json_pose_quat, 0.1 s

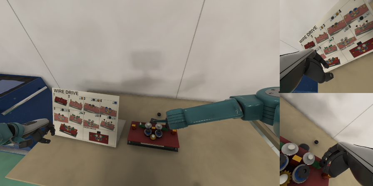R 448 -207 103, 0 0 -100, 88 -47 0, 12, tips 6 33 122, 24 62 125, 5 58 124. L 410 370 164, 0 0 -100, -100 1 0, 9, tips 15 -29 125, 15 -64 125, 6 -44 74. Base. Camera 131 -11 598, 79 -9 -61, -11 -99 0
{"right": {"position": [0.448, -0.207, 0.103], "rotation": [0.002, 0.856, 0.516, -0.001], "gripper": 0.012, "thumb": [0.006, 0.033, 0.122], "index": [0.024, 0.062, 0.125], "middle": [0.005, 0.058, 0.124]}, "left": {"position": [0.410, 0.370, 0.164], "rotation": [0.002, -0.705, 0.709, 0.001], "gripper": 0.009, "thumb": [0.015, -0.029, 0.125], "index": [0.015, -0.064, 0.125], "middle": [0.006, -0.044, 0.074]}, "base": [0.000, 0.000, 0.000]}

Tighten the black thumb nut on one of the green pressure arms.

{"right": {"position": [0.449, -0.200, 0.104], "rotation": [-0.001, 0.855, 0.518, 0.000], "gripper": 0.000, "thumb": [0.028, 0.065, 0.107], "index": [0.020, 0.042, 0.117], "middle": [0.005, 0.043, 0.116]}, "left": {"position": [0.411, 0.371, 0.164], "gripper": 0.010, "thumb": [0.015, -0.030, 0.125]}}
